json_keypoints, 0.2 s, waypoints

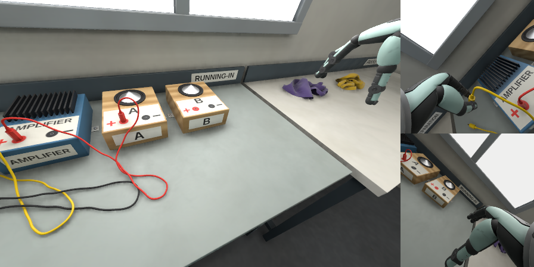R 430 -360 260, 0 0 -100, 100 0 0, 81, tips 13 -10 103, 18 89 104, 3 90 105. L 614 349 207, 0 1 -100, -99 -14 0, 2, tips 13 -29 104, 13 -49 106, 6 -38 53. Base. Head -17 25. Camera 258 -27 358, 67 -27 -69, -28 -96 10
{"right": {"points": [430.1, -360.0, 379.9, 379.5, -359.8, 260.1, 480.1, -359.9, 259.8], "thumb": [12.6, -10.3, 103.3], "index": [17.8, 89.0, 104.3], "middle": [3.4, 89.6, 105.3]}, "left": {"points": [614.1, 347.0, 326.8, 603.1, 347.3, 206.8, 625.2, 350.3, 206.8], "thumb": [12.7, -28.8, 104.4], "index": [13.2, -49.1, 106.2], "middle": [5.5, -38.2, 53.2]}, "base": [0.0, 0.0, 0.000], "head": [-0.298, 0.439]}

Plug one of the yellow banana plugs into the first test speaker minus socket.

{"right": {"points": [430.1, -360.0, 379.8, 379.5, -359.8, 259.9, 480.1, -359.8, 259.6]}, "left": {"points": [616.4, 307.9, 326.6, 607.5, 294.7, 207.3, 627.4, 296.5, 207.2], "thumb": [14.7, -44.8, 98.4], "index": [15.9, -32.6, 99.8], "middle": [5.5, -38.3, 53.1]}, "base": [0.0, -0.1, 0.000]}
